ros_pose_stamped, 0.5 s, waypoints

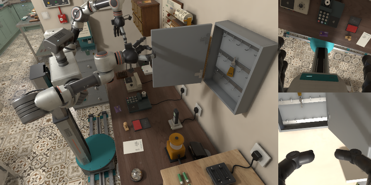R 473 -503 1498, 99 -15 0, 15 99 0, 30, tips 0 -25 129, 23 103 129, 0 23 130, -23 102 129. L 484 -8 1392, 0 0 -100, 0 -100 0, 126, tips 0 76 145, 23 -74 147, 0 -74 147, -23 -74 147. Base. Camera 130 -1141 1861, 28 71 -65, 90 -43 -8
right_pose: {position: {x: 0.4728, y: -0.5034, z: 1.4981}, orientation: {x: 0.053, y: 0.707, z: -0.051, w: 0.704}}
right_gripper: {position: 0.0300}
right_thumb: {thumb_x: 0.0000, thumb_y: -0.0249, thumb_z: 0.1293}
right_index: {index_x: 0.0230, index_y: 0.1027, index_z: 0.1291}
right_middle: {middle_x: 0.0000, middle_y: 0.0228, middle_z: 0.1303}
right_ring: {ring_x: -0.0230, ring_y: 0.1024, ring_z: 0.1292}
left_pose: {position: {x: 0.4845, y: -0.0084, z: 1.3920}, orientation: {x: -1.000, y: 0.000, z: 0.000, w: 0.000}}
left_gripper: {position: 0.1261}
left_thumb: {thumb_x: 0.0000, thumb_y: 0.0757, thumb_z: 0.1449}
left_index: {index_x: 0.0230, index_y: -0.0740, index_z: 0.1466}
left_middle: {middle_x: 0.0000, middle_y: -0.0740, middle_z: 0.1466}
left_ring: {ring_x: -0.0230, ring_y: -0.0740, ring_z: 0.1466}
base: {forward: 0.0000, left: 0.0000, turn_left: 0.000}

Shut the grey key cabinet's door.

right_pose: {position: {x: 0.5159, y: -0.4871, z: 1.4986}, orientation: {x: 0.062, y: 0.706, z: -0.060, w: 0.703}}
right_gripper: {position: 0.0302}
right_thumb: {thumb_x: 0.0000, thumb_y: -0.0254, thumb_z: 0.1292}
right_index: {index_x: 0.0230, index_y: 0.1030, index_z: 0.1293}
right_middle: {middle_x: 0.0000, middle_y: 0.0227, middle_z: 0.1303}
right_ring: {ring_x: -0.0230, ring_y: 0.1024, ring_z: 0.1291}
left_pose: {position: {x: 0.4843, y: -0.0084, z: 1.3920}, orientation: {x: -1.000, y: 0.000, z: 0.000, w: -0.001}}
base: {forward: 0.0000, left: -0.0002, turn_left: 0.000}
